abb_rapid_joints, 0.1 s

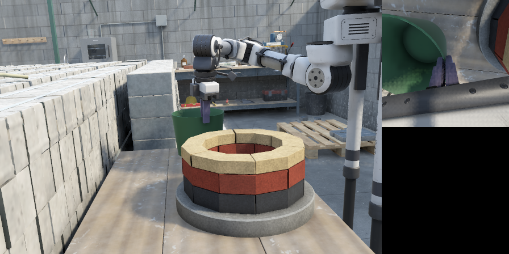R joints 49 102 -78 125 -77 97 -132, 617 83 175, 5 -9 -99, -49 87 -10, 4. Torso joints 605. Base. Camera 455 1151 389, 19 -96 -22, -98 -18 -5
MoveAbsJ [48.7,102.2,-77.7,124.9,-77.1,97.3,-132.0], vmax, fine, tool0;
g_MoveTo 3.8;
Set_torso [605.4];
Set_base [0.0,0.0,0.0];

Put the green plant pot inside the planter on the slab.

MoveAbsJ [46.4,106.2,-71.9,122.1,-70.8,100.7,-130.7], vmax, fine, tool0;
g_MoveTo 0.0;
